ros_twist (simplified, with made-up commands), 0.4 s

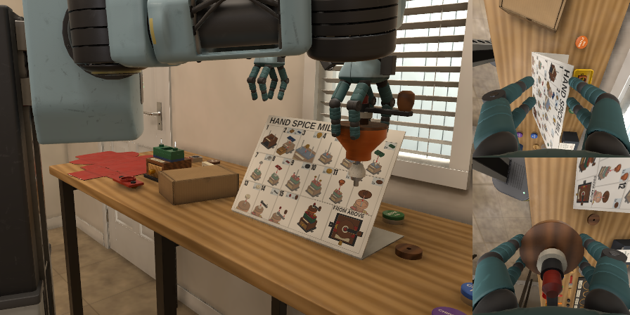R 490 -157 302, 0 0 -100, 92 39 0, 76, tips 19 -45 131, 19 47 131, -19 47 131, -19 -45 131. L 514 318 327, -2 1 -100, 89 46 -2, 50, tips 18 33 130, 19 -33 131, -19 -33 131, -19 33 131. Base. Camera 47 -780 406, 32 92 -21, 95 -32 1

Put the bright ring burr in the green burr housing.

right_twist: {linear: {x: 0.000, y: 0.001, z: 0.000}, angular: {x: 0.00, y: 0.00, z: 0.00}}
right_gripper: {position: 0.061}
right_thumb: {thumb_x: 0.000, thumb_y: 0.000, thumb_z: 0.000}
right_index: {index_x: 0.000, index_y: 0.000, index_z: 0.000}
right_middle: {middle_x: 0.000, middle_y: 0.000, middle_z: 0.000}
right_ring: {ring_x: 0.000, ring_y: 0.000, ring_z: 0.000}
left_twist: {linear: {x: 0.000, y: 0.001, z: 0.000}, angular: {x: 0.00, y: 0.00, z: 0.00}}
left_gripper: {position: 0.050}
left_thumb: {thumb_x: 0.000, thumb_y: 0.000, thumb_z: 0.000}
left_index: {index_x: 0.000, index_y: 0.000, index_z: 0.000}
left_middle: {middle_x: 0.000, middle_y: 0.000, middle_z: 0.000}
left_ring: {ring_x: 0.000, ring_y: 0.000, ring_z: 0.000}
cmd_vel: {linear: {x: -0.045, y: 0.004}, angular: {z: 0.003}}
